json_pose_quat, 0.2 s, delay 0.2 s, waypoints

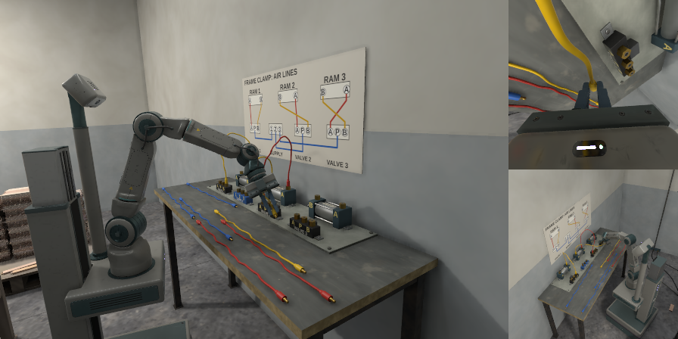R 565 -184 89, 25 -48 -84, 89 -22 39, 14. Base. Camera 242 -1088 429, 27 94 -20, 96 -29 -4
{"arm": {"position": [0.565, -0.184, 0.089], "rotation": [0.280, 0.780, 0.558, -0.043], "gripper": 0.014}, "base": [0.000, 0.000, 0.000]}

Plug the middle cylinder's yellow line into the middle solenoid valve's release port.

{"arm": {"position": [0.572, -0.153, 0.117], "rotation": [0.247, 0.851, 0.452, 0.104], "gripper": 0.000}}
